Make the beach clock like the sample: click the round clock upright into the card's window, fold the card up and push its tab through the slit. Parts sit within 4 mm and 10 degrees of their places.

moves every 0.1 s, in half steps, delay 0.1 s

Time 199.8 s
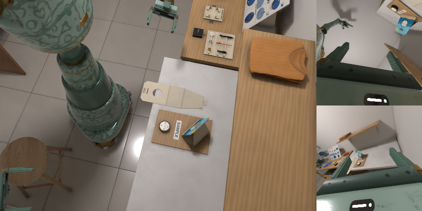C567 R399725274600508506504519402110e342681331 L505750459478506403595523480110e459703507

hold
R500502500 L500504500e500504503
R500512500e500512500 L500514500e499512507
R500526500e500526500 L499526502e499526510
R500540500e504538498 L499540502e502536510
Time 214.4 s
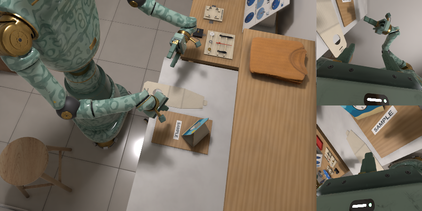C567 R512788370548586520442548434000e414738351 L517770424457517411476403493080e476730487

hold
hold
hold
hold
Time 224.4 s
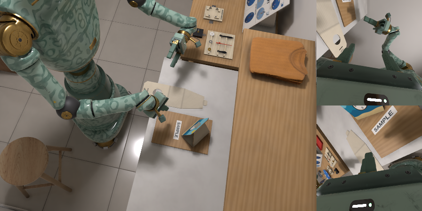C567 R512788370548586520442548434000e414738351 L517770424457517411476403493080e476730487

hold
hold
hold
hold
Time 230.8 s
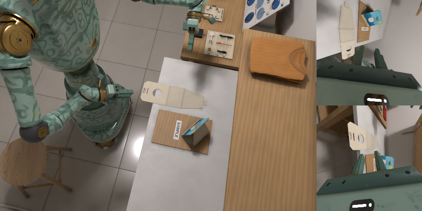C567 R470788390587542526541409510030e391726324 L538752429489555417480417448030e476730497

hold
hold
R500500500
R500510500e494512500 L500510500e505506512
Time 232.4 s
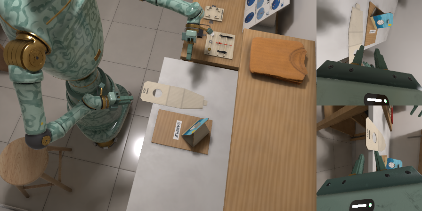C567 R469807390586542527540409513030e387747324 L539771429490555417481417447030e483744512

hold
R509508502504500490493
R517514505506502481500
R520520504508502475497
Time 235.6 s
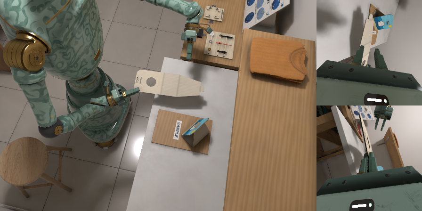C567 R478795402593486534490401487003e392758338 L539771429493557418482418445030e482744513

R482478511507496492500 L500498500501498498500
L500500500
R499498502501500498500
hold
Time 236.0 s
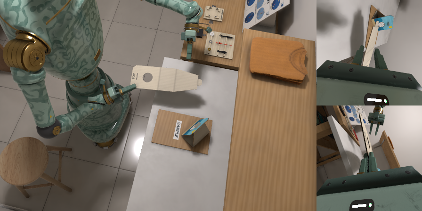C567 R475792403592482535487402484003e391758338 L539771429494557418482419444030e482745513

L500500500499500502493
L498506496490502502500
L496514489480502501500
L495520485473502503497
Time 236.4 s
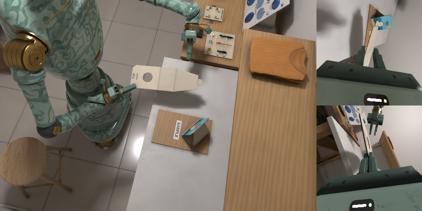C567 R475792403592482535487402484003e391758338 L539773428492551415482415450023e480746512

L493522483469502505500
L493522483468504506500
L493522483468504506500
L494520479472502505500
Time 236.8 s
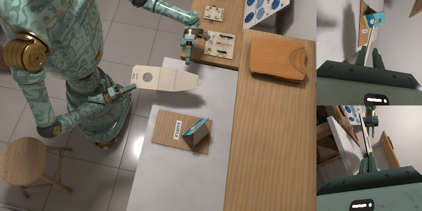C567 R475792403592482535487402484003e391758338 L538777425488530405485405472020e478750504

L496518475476502503500
L495514469485500502500
L493512462492500501500
L494508465497500500500
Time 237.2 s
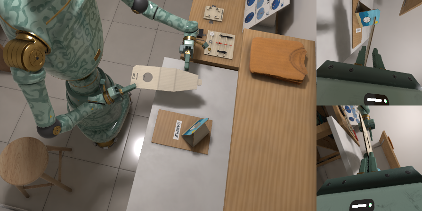C567 R475792403592482535487402484003e391758338 L537781419487517402487402485020e478751496

L497504473
L498502485
hold
hold
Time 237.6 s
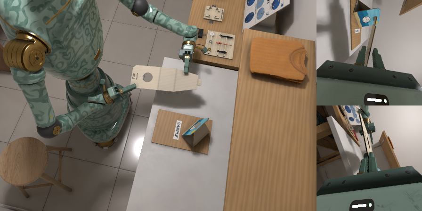C567 R475792403592482535487402484003e391758338 L536781415487517402487402485020e478751493

L499500502500500500493
hold
L500500500500500500495
hold
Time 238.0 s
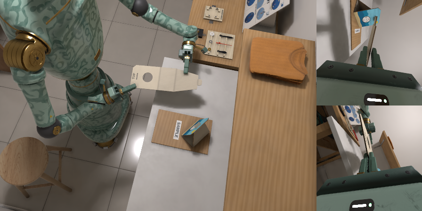C567 R475792403592482535487402484003e391758338 L536782415487517402487402485006e478751493

L500498500500500500497
hold
hold
hold
R503498503500500503500 L503494503499502489497
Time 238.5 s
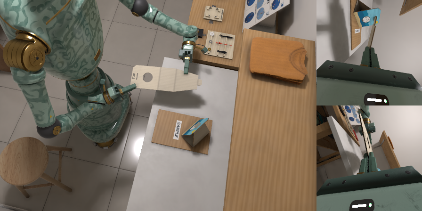C567 R475792403592482535487402484003e391758338 L536782415487517402487402485002e478751493

R509498505500500506500 L507488504497506476500
R513496506501500508500 L510484504495508469500
R515496508502500510500 L511484502495510466504
R515496508504500511500 L509484502495510463500
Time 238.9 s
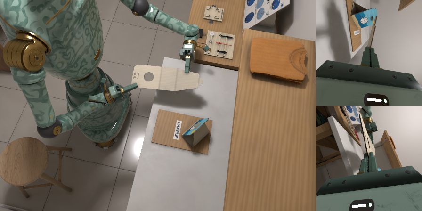C567 R478792404593486535492402484003e392758338 L538779415486517402470405488002e480749492

R513496509504500511500 L506482502496510462500
R513494509501500511500 L505482504496510462500
R515494508501500511500 L503482505495508463500
R515496508502500510500 L503484505495508463500
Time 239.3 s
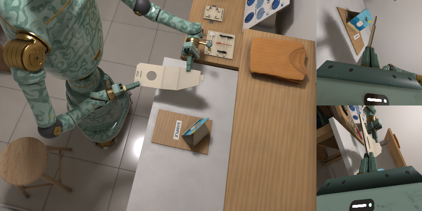C567 R481791406593493535500402482003e392758338 L540776416485517403445416494002e482748492

R516494506504500511500 L502484504495510463500
R516494506502500513500 L500484506495510463500
R516494506502500513500 L498484506495510463500
R515494508504500511500 L498486506495508463500
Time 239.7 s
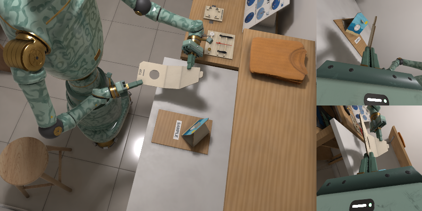C567 R484790408593501536508402481003e393757337 L540772417483517403425434501002e482748492

R515492508502500510500 L498486506495508463500
R516492506502500510500e514496499 L496486507495510463500
R516494506504500511500e515496498 L495486506495510463500
R516494506504500511500e513498498 L495488506495508463500
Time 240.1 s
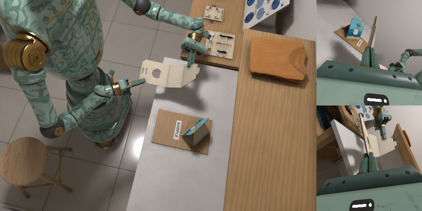C567 R488789409593507536516404479003e396757337 L540770418482518403410456508002e481748493

R516492506502498510500e510500501 L493488508495508463500
R516492506502498510500e511498499 L493488508495508463500
R516492506505498510500 L493490508495510463500
R516492506505498510500 L493492508495510463500
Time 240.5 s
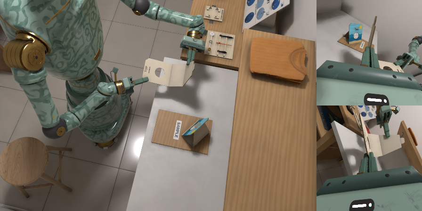C567 R491787410592514537523406477003e398757337 L539767420482519403403482515002e480750494

R516492506503498508500 L493492508495508463500
R516492506503498508500 L491492508496508465500
R517490507504498511500 L491492508495510463500
R519490506504498511500 L492494509495510463500
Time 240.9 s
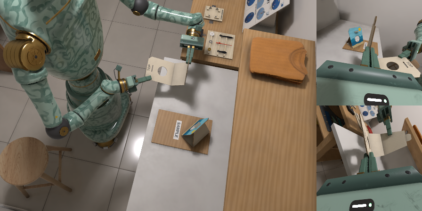C567 R495786411590519538530408475003e403755336 L537766421481520404403509521002e478751495

R517490505503498508500 L493496508495510463500
R517492505503498508500 L493498508496510465500
R517490505505498510500 L492496506495510463500
R517490505505498510500 L493498508495510463500
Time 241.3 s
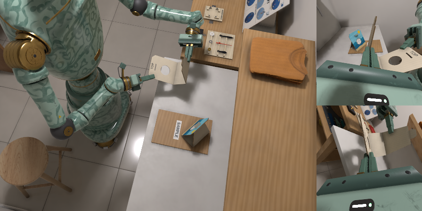C567 R499784412589525539537411473003e409753335 L536765423480521404410535526002e477752495

R517490505503498508500 L493500508496510465500
R517490505503498508500e535480494 L493498508496510465500
R519490503505498510500e538474491 L496500507495510463500
R520492502506496508500e536474492 L496502507495512463500
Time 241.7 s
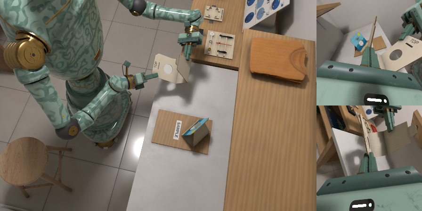C567 R503782413586530541543415470003e416748333 L535765425480523405425558530002e476753495

R520492502506498508500e535476494 L496502507496512465500
R519490503505498510500 L496502507495512463500
R520490504505498510500 L499502507495512463500
R520492504505498510500 L501504508496512465500
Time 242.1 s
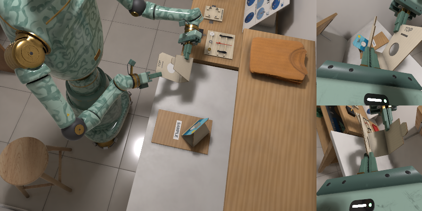C567 R507780413584534543549419468003e423744332 L535766426479525405445577532002e476753495

R519490503506498508500 L502504507495512466500
R516492500505498507500 L500502506495510472500
R513494501503498505500 L499502504497508479500
L500500503498504487500
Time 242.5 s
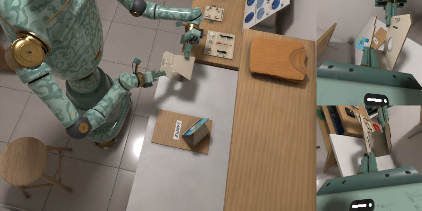C567 R512779414582537545554423465003e427740332 L535767428478526406466588533002e476753494

L499500502500502494500
hold
hold
L499502502500500500512
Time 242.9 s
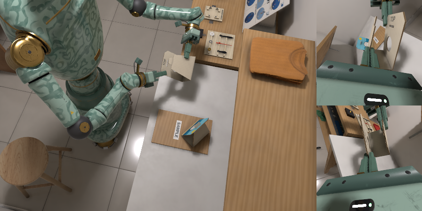C567 R512779414581537545554424465003e427740332 L535767428478527406470590533002e476753494

L499504502503500500500
L500504503511502502500
R500496500500500500500 L500504503520504504500
L503504503526508507500
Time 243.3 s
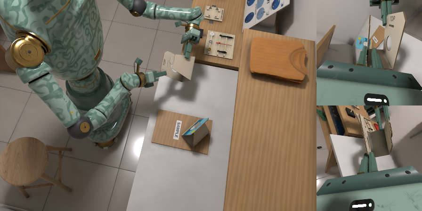C567 R512779414581538545555424465003e428739332 L535767428477532408470587538014e478751495

L505504504530510508511
L505502507532510509500
L505502507532510509508
L505502510529510509500
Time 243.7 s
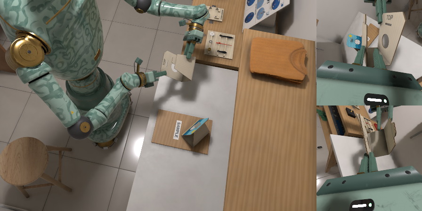C567 R512779414581538545555424466003e428739332 L536768429469549419468575558034e485744495

L504502511525510508510
R501500498 L498504511516506503500
L495506512508504499513
L492510512503502500500
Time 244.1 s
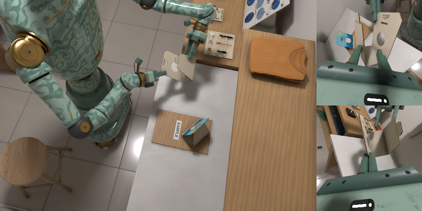C567 R512779414580538546555424466003e428739332 L537769431462559429468564570056e489740494

L492510512500502500515
L494512513500500500500
L494510513500500500514
L494508513
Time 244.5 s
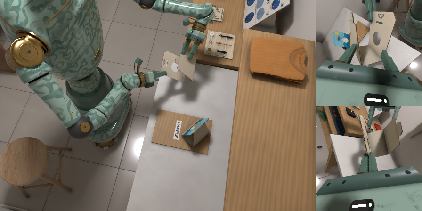C567 R512779414580538545555424466003e428739332 L535772434462559429469564571085e488741496

L494508510500500500512
L495508506497498500500
L496506502494496500505
L496506499486492501500
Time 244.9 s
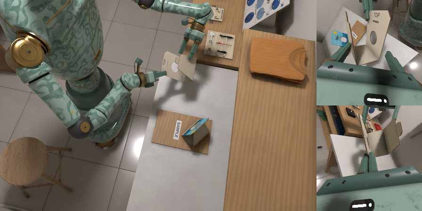C567 R512779414580538545555424466003e428739332 L534773435462558428468565569104e486743497

L492508493479488503500
L494508489475484504500
L492506488473484503500
L494504489473484503500
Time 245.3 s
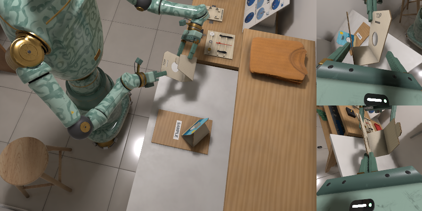C567 R512779414580538545555424466003e428739332 L533775434469545416460573555104e480749498

L495502488478484504497
L496500489481486507500
L498496490485488505493
L498494493492492506500
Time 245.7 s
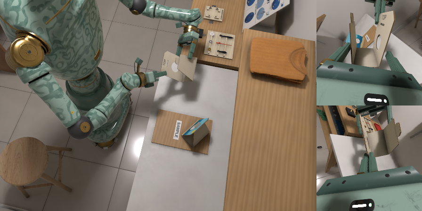C567 R512779414581538545555424466003e428739332 L533775431477530407452579538095e474754497

L500492494498496506492
L500492497
R500498500 L501494498502500501500
hold
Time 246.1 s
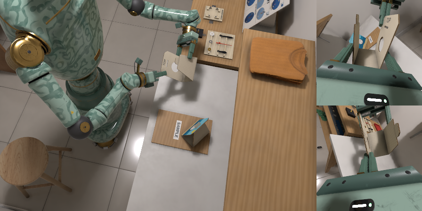C567 R512779414581538545555424465003e428739332 L533774430479527406448578534087e474754497

hold
L500500500500500500493
hold
hold
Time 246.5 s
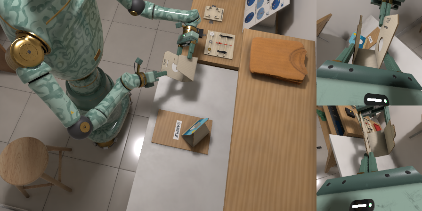C567 R512779414581538545555424465003e428740332 L533774430479527406448578535081e474754497

hold
hold
hold
L500496500
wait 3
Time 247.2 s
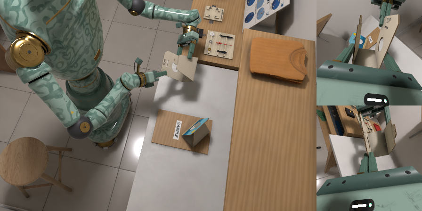C567 R512779414581537545555424465003e427740332 L533774430478528406448578535081e474754497

R499500502500500500522
hold
hold
hold
R487494491
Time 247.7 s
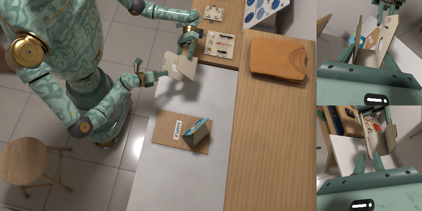C567 R512779414581537545555424465025e427740332 L533773430479527406448578535081e474754497

R482492490
L497498500
hold
hold
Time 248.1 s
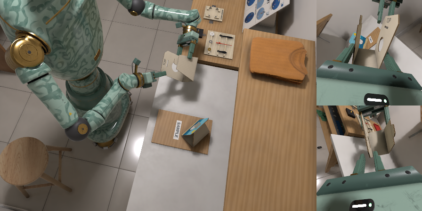C567 R510778412581537545555424465025e426739330 L533773430479527406448578535081e474754497

hold
R475488486e490484478
R452480473e476474460 L496500502502498501493
R446482471 L488504508503496505500
